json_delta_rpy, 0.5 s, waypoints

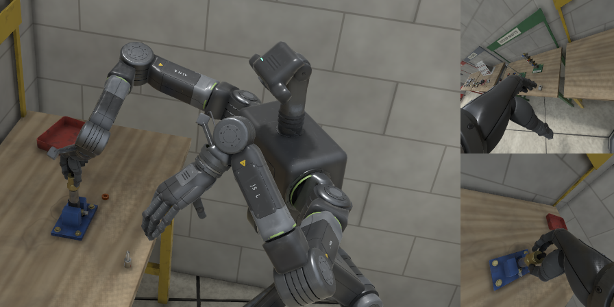R 481 -320 159, 0 1 -100, 16 -99 -1, 27, tips 15 25 124, 24 68 126, 6 67 125, -10 42 56, -22 41 51. L 419 245 458, 0 0 -100, -100 0 0, 96, tips 15 12 123, 21 -106 124, 4 -106 125, -13 -107 122, -28 -104 102. Base. Camera 852 1203 1381, -40 -71 -58, -90 43 10

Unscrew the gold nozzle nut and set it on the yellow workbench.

{"right": {"position": {"x": -0.5, "y": 0.4, "z": 1.4}, "rotation": {"roll": -0.6, "pitch": -0.2, "yaw": -66.2}, "thumb": {"thumb_x": 0.8, "thumb_y": -0.2, "thumb_z": -0.1}, "index": {"index_x": 0.0, "index_y": 0.1, "index_z": 0.0}, "middle": {"middle_x": 0.0, "middle_y": -0.6, "middle_z": -0.2}, "ring": {"ring_x": 0.1, "ring_y": -0.4, "ring_z": -0.2}, "little": {"little_x": 0.4, "little_y": 0.0, "little_z": 0.0}}, "left": {"position": {"x": -0.3, "y": 0.3, "z": 0.1}, "rotation": {"roll": 0.0, "pitch": -0.1, "yaw": 0.0}}}
